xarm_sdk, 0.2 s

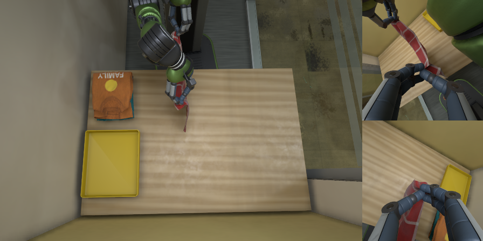R 579 -141 347, 52 -6 -85, 33 -90 27, 0, tips 0 -4 142, 12 3 144, -12 5 144. L 325 -104 354, 66 -10 -74, -62 -62 -47, 0, tips 0 3 141, 12 -5 145, -12 -2 143. Base. Camera 820 -185 1093, -22 5 -97, 16 99 1
right.set_servo_cartesian([578.6, -140.7, 347.3, 162.3, -26.7, 28.4])
right.set_gripper_position(0)
right.move_thumb(0.0, -3.9, 141.5)
right.move_index(11.5, 3.5, 143.9)
right.move_middle(-11.5, 4.8, 144.3)
left.set_servo_cartesian([324.8, -104.1, 354.0, -147.5, -28.4, -61.9])
left.set_gripper_position(0)
left.move_thumb(0.0, 2.9, 140.8)
left.move_index(11.5, -5.0, 145.1)
left.move_middle(-11.5, -1.8, 143.0)
base.move(0.0, 0.0, 0.0)

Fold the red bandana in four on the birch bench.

right.set_servo_cartesian([574.2, -143.1, 341.8, 162.2, -26.7, 28.4])
right.move_thumb(0.0, 9.4, 134.4)
right.move_index(11.5, -6.3, 138.1)
right.move_middle(-11.5, -7.8, 138.2)
left.set_servo_cartesian([321.2, -101.6, 348.7, -147.5, -28.4, -61.9])
left.move_thumb(0.0, -8.6, 134.4)
left.move_index(11.5, 8.7, 137.8)
left.move_middle(-11.5, 8.0, 138.1)
base.move(0.0, 0.1, 0.0)
